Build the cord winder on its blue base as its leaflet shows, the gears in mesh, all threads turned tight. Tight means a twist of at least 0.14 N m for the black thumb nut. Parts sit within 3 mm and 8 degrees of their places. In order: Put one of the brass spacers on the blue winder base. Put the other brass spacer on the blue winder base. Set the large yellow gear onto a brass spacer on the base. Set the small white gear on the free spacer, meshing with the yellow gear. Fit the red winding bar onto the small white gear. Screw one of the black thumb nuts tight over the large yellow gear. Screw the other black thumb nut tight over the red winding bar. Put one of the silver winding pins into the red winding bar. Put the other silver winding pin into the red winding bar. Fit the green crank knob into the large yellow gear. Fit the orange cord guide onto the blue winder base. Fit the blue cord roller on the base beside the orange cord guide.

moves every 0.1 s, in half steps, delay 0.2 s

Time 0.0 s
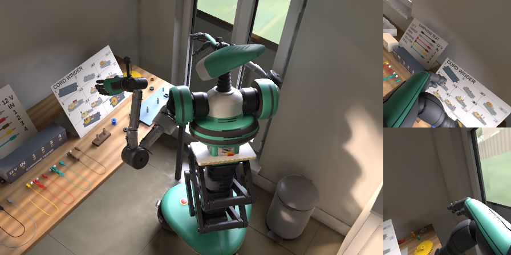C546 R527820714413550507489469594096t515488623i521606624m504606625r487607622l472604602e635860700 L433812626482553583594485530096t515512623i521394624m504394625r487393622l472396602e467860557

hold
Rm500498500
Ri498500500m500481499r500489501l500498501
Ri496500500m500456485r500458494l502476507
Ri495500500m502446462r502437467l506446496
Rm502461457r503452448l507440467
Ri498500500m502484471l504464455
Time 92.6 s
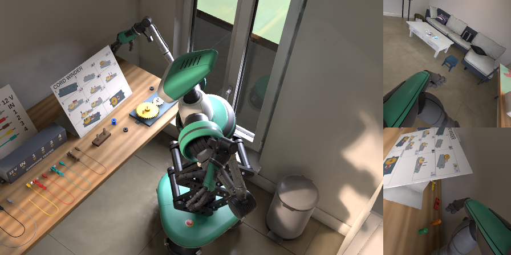C546 R428859745474596514418487444088t515496624i524598625m506600625r490540566l478539559e510874725 L521812480416553485473485595096t515512623i521394624m504394625r487393622l472396602e581863503

R397544482507458496500
R388546474506458500500
R388544468504462505500
R399538470499468509500
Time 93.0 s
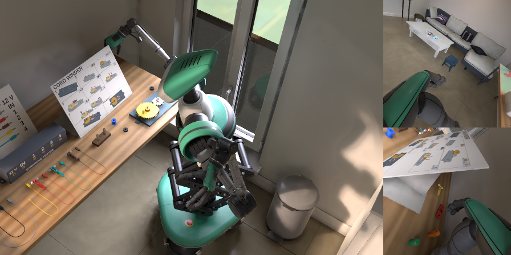C546 R410868741475596512436493424086t515496625i524598625m506597625r490540566l478539559e502864729 L520812480416553485473485595096t515512623i521394624m504394625r487393622l472396602e581863503

R413534474492474509500
R420538476489484504500
R423550471487502492500
R424558462489520480500
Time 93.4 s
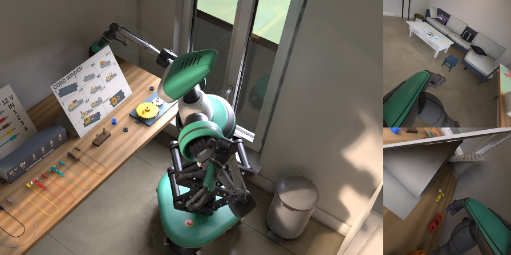C546 R391877735472596502450487414086t515496625i524598625m506597625r490540566l478539559e489855728 L521812480416553485473485595096t515512623i521394624m504394625r487393622l472396602e581863503

R433556457496532476500
R446544459502532480500
R468532473503522489500
R485522486503512495500
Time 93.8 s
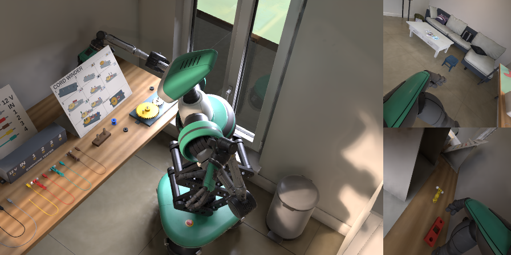C546 R380887728486599504435494425086t515496625i524598625m506597625r490540566l478539559e477857721 L520812480416553485473485595096t515512623i521394624m504394625r487393622l472396602e581863503

R494512496
hold
hold
hold
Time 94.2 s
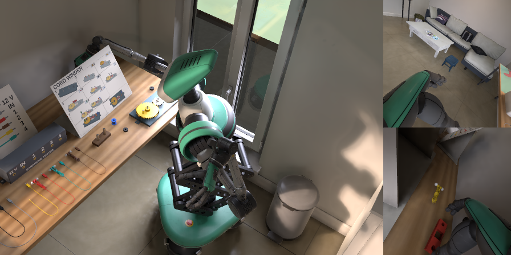C546 R379890726489599506431497428086t515496625i524598625m506597625r490540566l478539559e476858720 L520812480416553485473485595096t515512623i521394624m504394625r487393622l472396602e581863503

R501500502
R504504507500502500500
R508510512500504500500
R508518512
R505524509
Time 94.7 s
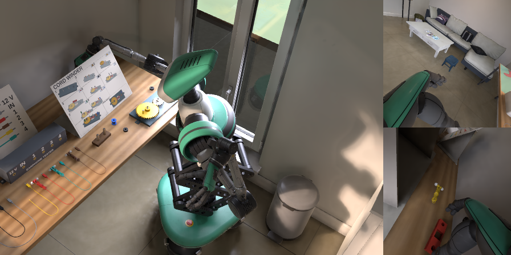C546 R379890727489599506430497429086t515496625i524598625m506597625r490540566l478539559e477858720 L520812480416553485473485595096t515512623i521394624m504394625r487393622l472396602e581863503

R501524504
R501520502
R500512500
hold
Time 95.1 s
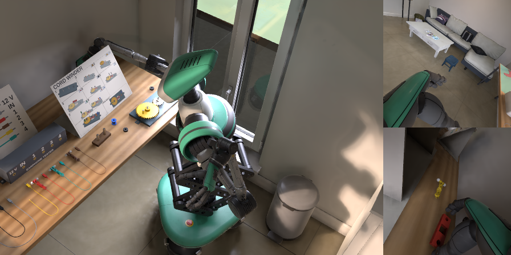C546 R380895729489599506429496429086t515496625i524598625m506597625r490540566l478539559e478859720 L520812480416553485473485595096t515512623i521394624m504394625r487393622l472396602e581863503

Rt500500499
hold
R500504500498500501500
Rt500505500i500494500m500494500
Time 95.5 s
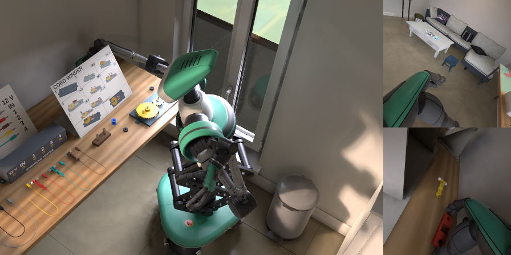C546 R380895728489599506429497429087t515496624i524598625m506597625r490540566l478539559e478859720 L521812480416553485473485595096t515512623i521394624m504394625r487393622l472396602e581863503

R500502500t500508500
R500500500t500508501i500495500m500495500
Rt500508500i500494500m500495500
Rt501508500i500494500m500495500
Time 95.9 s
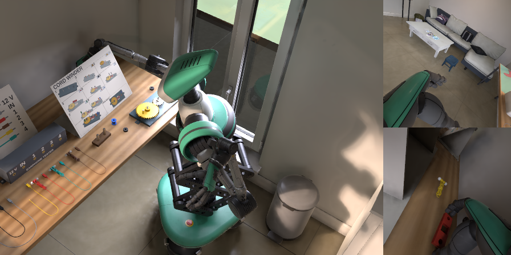C546 R380895729489599506429497429077t514500624i524592625m506592625r490540566l478539559e478859720 L521812480416553485473485595096t515512623i521394624m504394625r487393622l472396602e581863503

Rt501502500i500499500m500495500
Rt501505501i500498500m500499500
Rt501510501i500495500m500497500r500500499l501500499
Rt501517501i500492501m500494500r500500497l501500497
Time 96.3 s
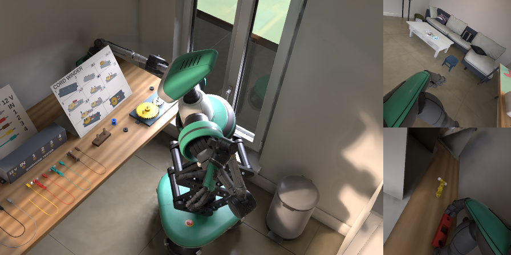C546 R380895728489599506429496429073t514501624i524590625m506588625r490540566l478539559e478859720 L521812480416553485473485595096t515512623i521394624m504394625r487393622l472396602e581863503

Rt501519500i499491500m500493499
R500494500r500500497l500500497
R500486500r500500497
R503478501499498503500t502517500m500494500l500500498
